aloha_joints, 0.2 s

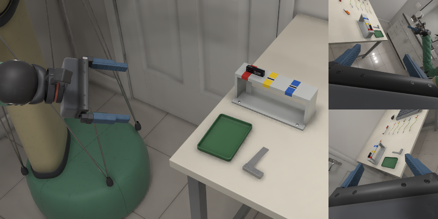R joints -37 12 62 131 -90 64 -22, 328 -635 1084, 91 18 -37, 2 -92 -38, 106. L joints 10 10 -10 134 74 -93 173, 530 19 1166, 5 -91 -41, -88 -24 42, 110. Torso joints 858. Camera 463 -1373 1736, -5 72 -69, 100 -1 -9
[0.166, 0.180, -0.172, 2.345, 1.289, -1.628, 3.011, 1.00, -0.654, 0.205, 1.090, 2.295, -1.574, 1.111, -0.388, 0.96, 0.858]

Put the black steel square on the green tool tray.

[0.167, 0.180, -0.172, 2.344, 1.289, -1.628, 3.011, 1.00, -0.667, 0.267, 1.009, 2.369, -1.835, 1.116, -0.127, 0.88, 0.858]
